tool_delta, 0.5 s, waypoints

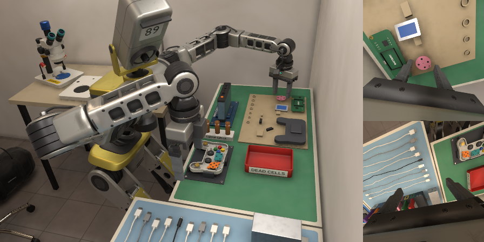R -26 490 588, 0 100 0, 39 0 92, 110. L 376 699 1235, 0 100 0, -66 0 75, 53. Base. Camera 738, -5 54 84, 100 9 0

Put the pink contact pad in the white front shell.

R500500500 L500500512 B500500500
